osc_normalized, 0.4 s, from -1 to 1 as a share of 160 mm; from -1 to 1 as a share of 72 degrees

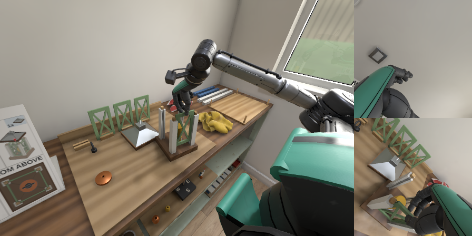R 403 -410 227, -19 -17 -97, 98 -11 -18, 5, tips 17 38 124, 21 59 123, 3 57 120, -10 40 66, -22 39 60. L 463 295 501, 22 -97 2, -97 -22 -9, 96, tips 15 12 123, 21 -106 124, 4 -106 125, -13 -107 122, -28 -104 102. Base. Head -44 30. Camera 110 -63 498, 57 -60 -56, -69 -72 7

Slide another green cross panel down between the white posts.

[0.520, 0.189, 0.132, -0.069, 0.042, 0.033, 0.57, -0.007, -0.053, -0.001, 0.012, 0.041, 0.013, 0.013, 0.033, 0.024, 0.000, 0.000, 0.000, 0.000, 0.000, 0.000, 0.000, 0.000, 0.000, 0.000, 0.000, 0.000, -1.00, 0.000, 0.000, 0.000, 0.000, 0.000, 0.000, 0.000, 0.000, 0.000, 0.000, 0.000, 0.000, 0.000, 0.000, 0.000, 0.000, 0.000, 0.000, 0.000, 0.000]
